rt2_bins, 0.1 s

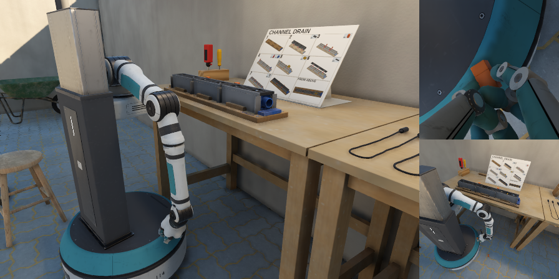R 72 -285 280, 11 57 -81, -15 -80 -58, 18, tips 0 29 98, 16 -5 150, 5 -10 115, -6 -9 116, -16 -5 150. Base. Camera -493 -1157 1100, 65 68 -34, 72 -69 -1

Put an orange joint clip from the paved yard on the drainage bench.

0 128 128 132 128 128 128 226 128 128 128 128 128 128 128 128 128 128 128 128 128 128 128 128 128 128
